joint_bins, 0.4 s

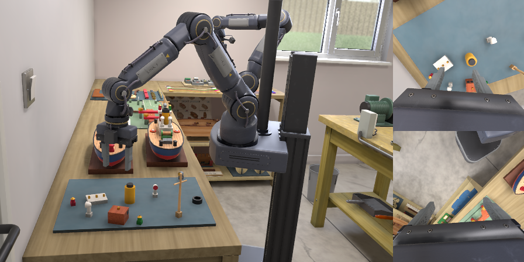R joints -9 -23 -28 108 -29 86 8, 228 -420 324, 0 1 -100, 43 90 1, 110. L joints 26 30 -25 83 -2 55 37, 394 551 130, 0 -1 -100, -99 14 0, 62. Torso joints 553. Base. Camera 4 1571 563, 15 -95 -28, -98 -17 6

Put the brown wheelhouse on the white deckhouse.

128 128 128 128 128 128 128 255 173 152 134 90 144 133 116 144 128 128 128 128
